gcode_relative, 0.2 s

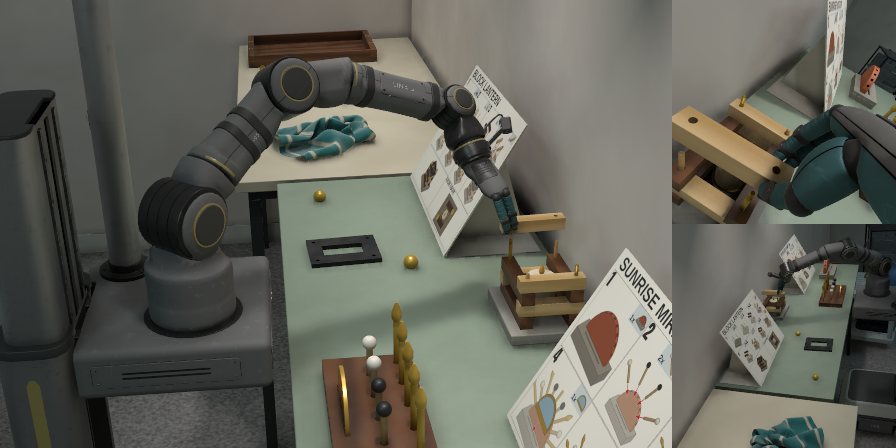R 583 161 165, 35 1 -94, 3 -100 0, 16, tips 12 24 104, 17 53 106, 3 53 106. Base. Camera 205 -1264 836, 5 91 -42, 100 -7 -3

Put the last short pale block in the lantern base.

G91 G1 X4.9 Y3.1 Z-6.5 A-0.6 B3.8 C-1.1 S1.9
